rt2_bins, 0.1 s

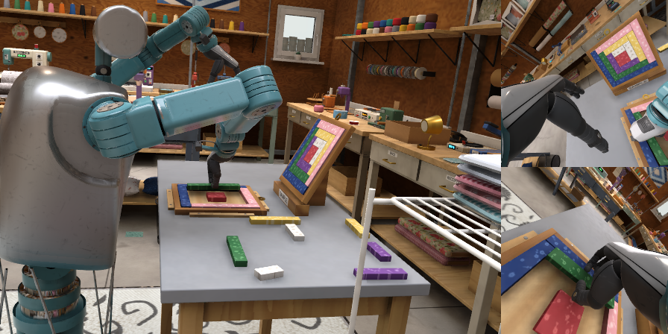R 468 64 24, -3 1 -100, 26 97 0, 12, tips 17 28 107, 18 65 108, 7 45 63. L 510 114 312, 0 0 -100, -100 0 0, 96, tips 15 12 123, 21 -106 124, 4 -106 125. Base. Camera -106 -1160 411, 48 85 -23, 87 -48 8

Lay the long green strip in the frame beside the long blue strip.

0 128 129 126 128 128 128 255 128 128 128 128 128 128 128 128 128 128 128 128 128 128 128 0 128 128 128 128 128 128 128 128 128 128 128 128
